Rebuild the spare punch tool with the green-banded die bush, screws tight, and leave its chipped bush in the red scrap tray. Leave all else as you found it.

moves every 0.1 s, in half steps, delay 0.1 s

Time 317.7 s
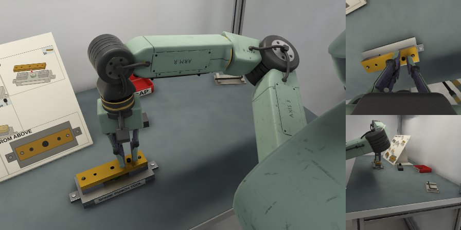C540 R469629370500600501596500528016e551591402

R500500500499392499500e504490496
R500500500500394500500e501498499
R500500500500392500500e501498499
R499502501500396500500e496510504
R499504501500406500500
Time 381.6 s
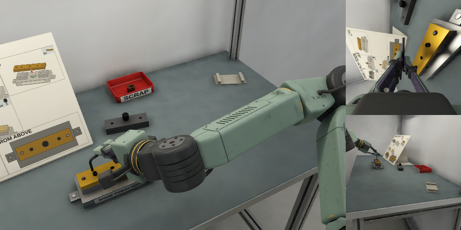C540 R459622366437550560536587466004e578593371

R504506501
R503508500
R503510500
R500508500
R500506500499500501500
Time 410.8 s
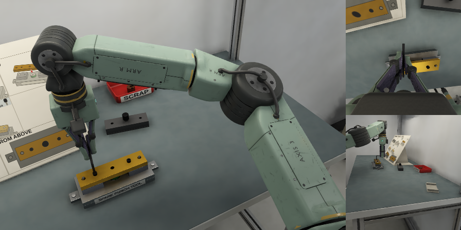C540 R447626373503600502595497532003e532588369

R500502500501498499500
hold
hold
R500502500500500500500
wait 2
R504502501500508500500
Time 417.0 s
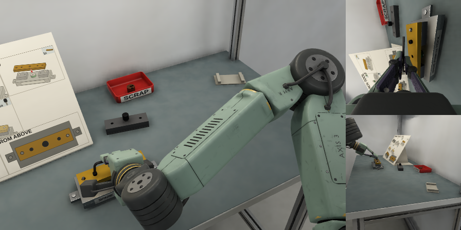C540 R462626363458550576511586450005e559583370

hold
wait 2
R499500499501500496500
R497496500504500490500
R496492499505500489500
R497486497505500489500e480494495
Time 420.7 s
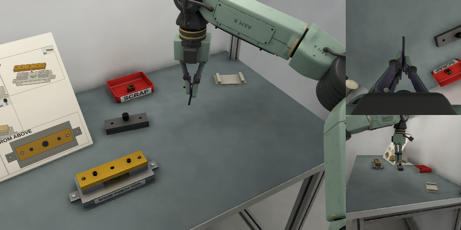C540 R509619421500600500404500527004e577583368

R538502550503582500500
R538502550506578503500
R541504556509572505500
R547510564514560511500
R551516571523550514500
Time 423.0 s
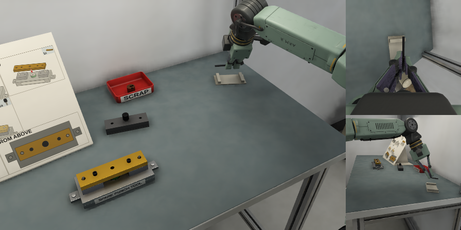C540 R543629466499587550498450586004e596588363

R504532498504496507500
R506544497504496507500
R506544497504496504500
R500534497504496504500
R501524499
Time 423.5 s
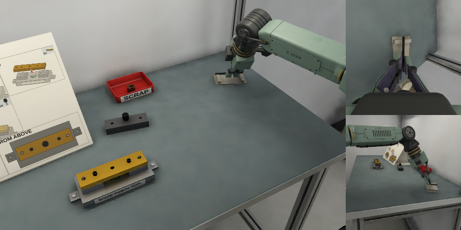C540 R544638466494584553497446584004e603593361

R500516500
R500510500
hold
R501502499
hold
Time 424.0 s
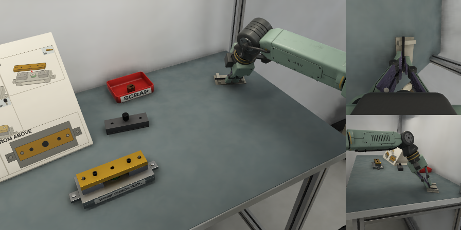C540 R544641466493584554498446584004e603595361

hold
hold
R500500500500500500510
R500500500500500500506
hold
hold
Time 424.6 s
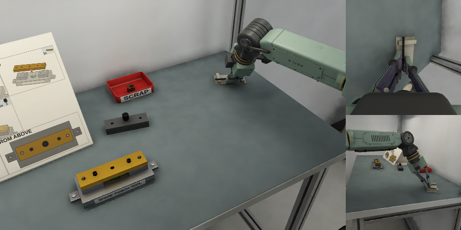C540 R544641465493584554497446584009e604595361

R500498500
R500496497
R500488494
R501476490
R503460489
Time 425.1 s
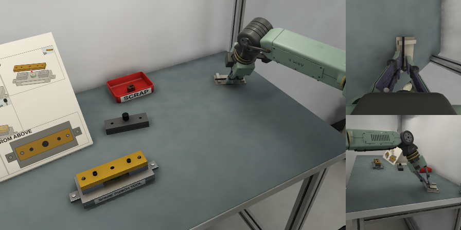C540 R544640465493584554497446584012e604594361

R501442490
R494432492496500499500
R486434489490498499500
R474452484483494498520
R461468477474488495500
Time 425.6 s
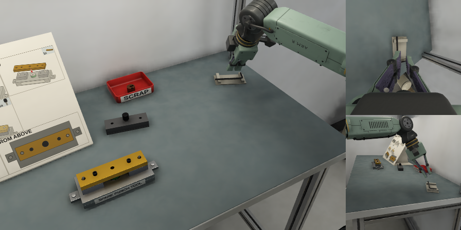C540 R543625462493586551497449586012e601587359

R450484469469486492500
R444492466464486491500
R444494466464486491500
R443494465464484491500
R440496462467480488500
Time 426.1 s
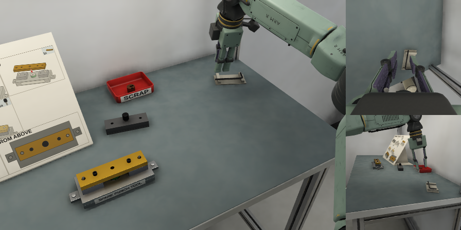C540 R530620454494597523483476596032e582584367

R434496459473470488500
R427498455481456491500
R417500451491440495500
R407500447497432497500
R403500443499434499500
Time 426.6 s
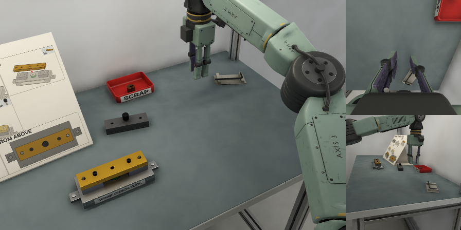C540 R510619442499600501448499585032e560585371

R397502440499436499500
R394504440500442500500
R393508439500446500500
R397512440499448501500
R403514443499450501500
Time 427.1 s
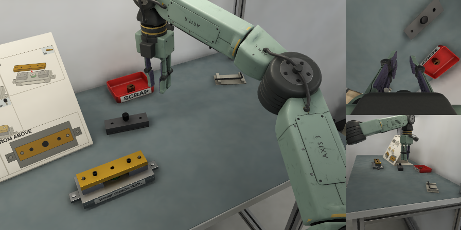C540 R482620426501600500410501543032e548585371

R415512452500458500500
R436508463500468500500
R463506478500482500500
R484504490500492503500
hold
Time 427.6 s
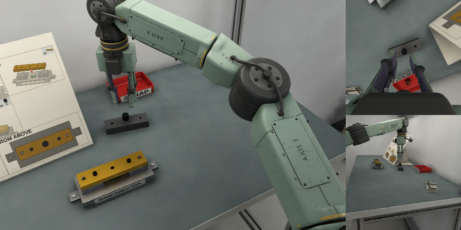C540 R462623415501600500400501510032e536586369

hold
hold
hold
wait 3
R500506500
R500514500
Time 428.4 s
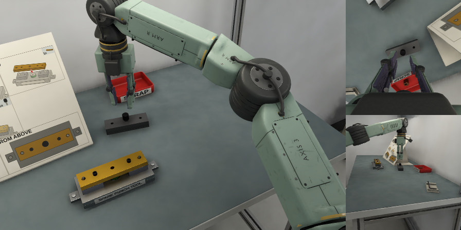C540 R462623415500600500400500508032e536587369

R501528501
R503538500
R501536501
R500530500
R500526500
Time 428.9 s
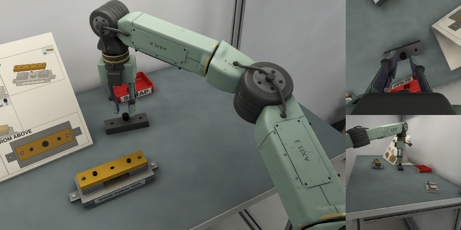C540 R462631415500600500400500509032e539590371

R500520500
R500514500
R500508500
hold
hold
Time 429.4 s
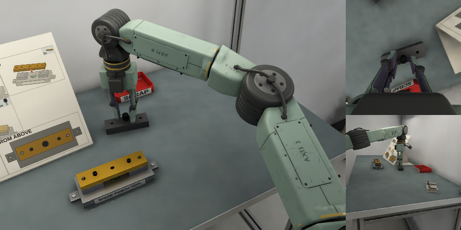C540 R462635415500600500400500508032e540592372

R500500500500500500468
hold
hold
hold
hold
hold
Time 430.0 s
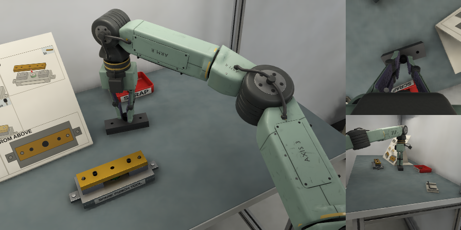C540 R462635415500600500400500508016e540592372

hold
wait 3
R499496499
R499492499
R501480499
R501466499
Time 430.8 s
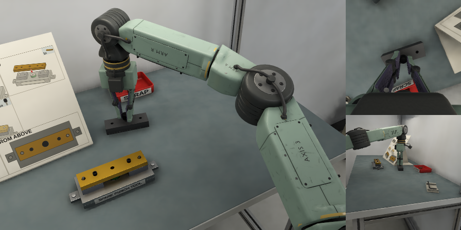C540 R462635415500600500400500509016e540592372

R500454497
R498450490
R499456466
R499464438
R498476407e530484501
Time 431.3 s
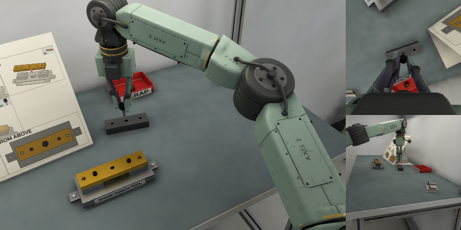C540 R462624411499600500400499508016e539586370

R496484383499500499500
R496494374
R497498373
R496502386
R496502400497498500500
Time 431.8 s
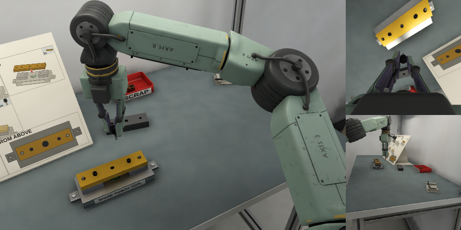C540 R460620381500600501400500508016e547581369

R497502434
R498502465
R498502487
R498500496
hold
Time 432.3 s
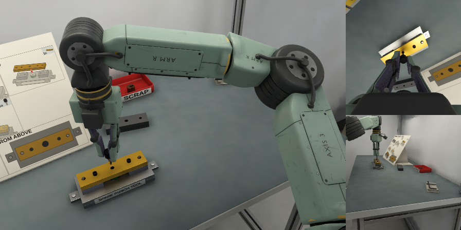C540 R460620366500600500400500508016e548579368

hold
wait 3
R501506501
R501514501
R501522501
R500526500
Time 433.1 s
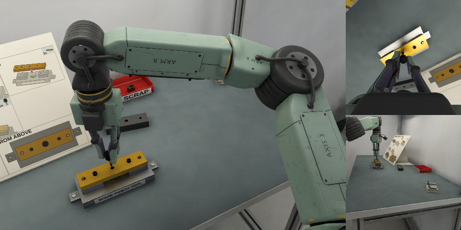C540 R460622366500600500400500508016e548580369

R500526500
R500524500
R500522500
R500520500
R500516500
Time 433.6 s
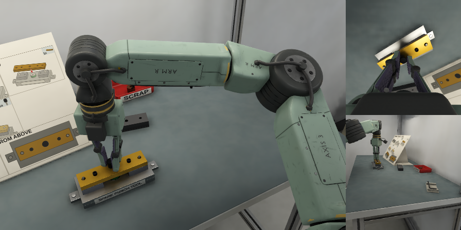C540 R460629366500600500400500508016e549583370

R500510500
hold
hold
hold
R499502499500500500516
hold
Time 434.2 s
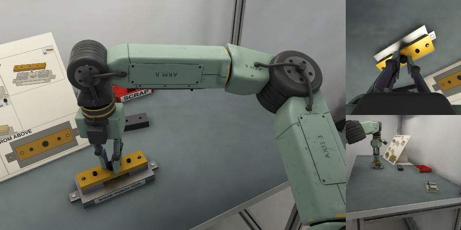C540 R460630366500600500400500508016e549583370

hold
hold
hold
hold
R500498500
R500492500
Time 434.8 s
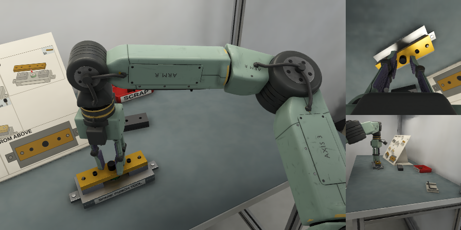C540 R460630366500600500400500508032e549584370

R501482499
R503468494
R505458489500500500540
R509454479500500500540
R516454469500500500540
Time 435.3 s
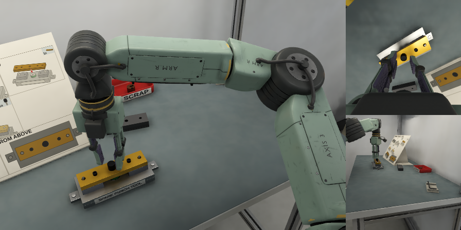C540 R460624364500600500400500508032e549581369

R520458461500500500540
R520462459500500497540e508482491
R520464456499500499540e503490494
R520462456500500500540e499504501
R522462457500500500540e499504501
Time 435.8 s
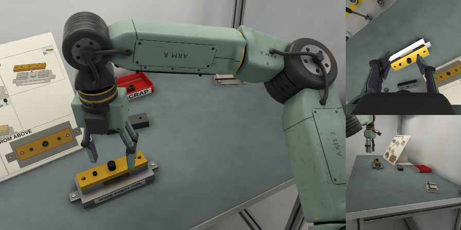C540 R466611353500600500400500508074e552576367

R518466461499500499540e498492496
R516470466499500499532
R512476473
R508486486
R504494493
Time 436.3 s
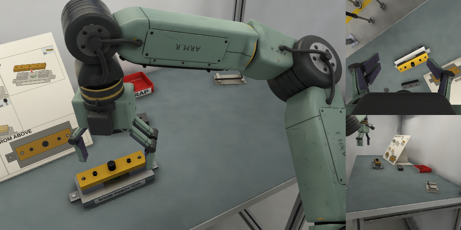C540 R470604344500600500400500508114e552573365

hold
hold
hold
hold
hold
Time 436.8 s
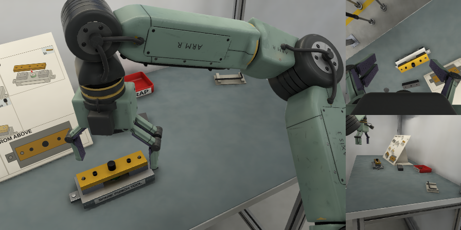C540 R470603343500600500400500508120e552573365

hold
hold
hold
hold
hold
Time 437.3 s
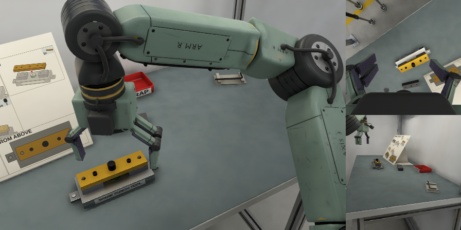C540 R470603343500600500400500508120e552573365

done
